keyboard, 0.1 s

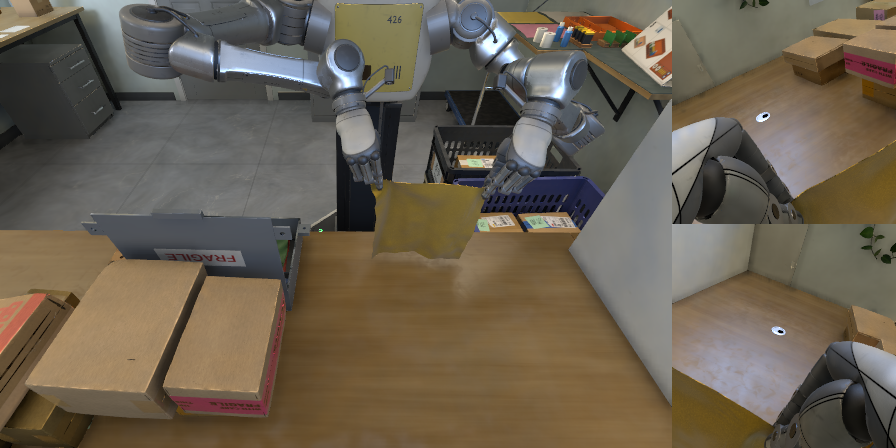R 81 425 567, 30 95 -1, -1 -1 -100, 0, tips 17 44 136, 18 55 136, 7 48 68, -11 46 60. L 299 429 542, -29 95 6, 20 0 98, 0, tips 17 -43 136, 18 -57 136, 7 -49 67, -11 -47 60. Base. Camera 682, -1 69 72, 100 1 0

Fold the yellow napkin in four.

R> a1 f4 s4 L> f4 s5
